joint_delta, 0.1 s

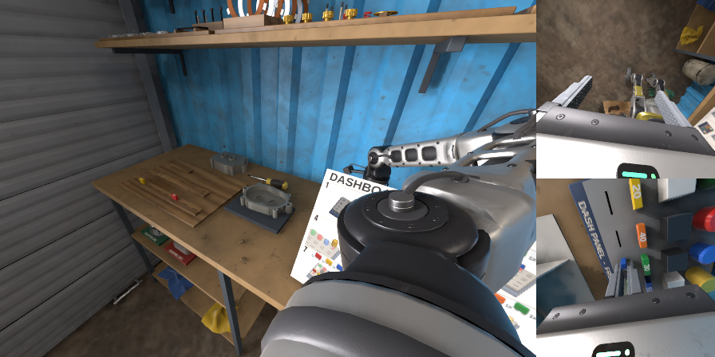R joints 74 124 -106 86 -77 61 -41, 81 -666 58, 0 0 -100, -1 -100 0, 8. L joints -9 127 29 112 130 -90 35, 340 300 354, 0 0 -100, 0 -100 0, 110. Torso joints 462. Base. Head -58 32. Camera 88 -76 506, 45 -72 -53, -85 -53 0

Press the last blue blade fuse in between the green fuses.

R499502501503499500501510 L501499499501499500500500 B500500500 E501500
